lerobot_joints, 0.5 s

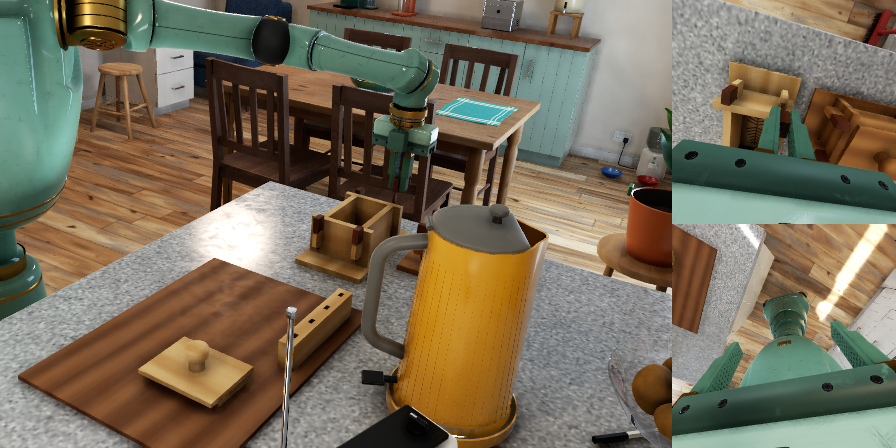R joints 136 19 -91 94 -92 124 -145, 345 -44 447, 0 0 -100, 0 -100 0, 110. L joints 123 105 -117 56 116 -106 127, 172 780 120, -2 0 -100, 64 77 -1, 11. Torso joints 424. Base. Camera 1275 375 568, -88 23 -42, 22 97 8
{"right_j1.pos": 135.8, "right_j2.pos": 18.9, "right_j3.pos": -90.6, "right_j4.pos": 94.0, "right_j5.pos": -91.7, "right_j6.pos": 123.7, "right_j7.pos": -144.6, "right_grip.pos": 100, "left_j1.pos": 122.5, "left_j2.pos": 105.1, "left_j3.pos": -116.8, "left_j4.pos": 56.3, "left_j5.pos": 116.3, "left_j6.pos": -106.3, "left_j7.pos": 126.9, "left_grip.pos": 10, "t1.pos": 424.4, "forward.pos": 0.0, "left.pos": 0.0, "turn_left.pos": 0.0}

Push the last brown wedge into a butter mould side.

{"right_j1.pos": 135.7, "right_j2.pos": 18.9, "right_j3.pos": -90.6, "right_j4.pos": 94.0, "right_j5.pos": -91.7, "right_j6.pos": 123.7, "right_j7.pos": -144.6, "right_grip.pos": 100, "left_j1.pos": 122.6, "left_j2.pos": 105.3, "left_j3.pos": -118.8, "left_j4.pos": 56.3, "left_j5.pos": 115.9, "left_j6.pos": -103.6, "left_j7.pos": 125.5, "left_grip.pos": 0, "t1.pos": 424.4, "forward.pos": 0.0, "left.pos": 0.1, "turn_left.pos": 0.0}
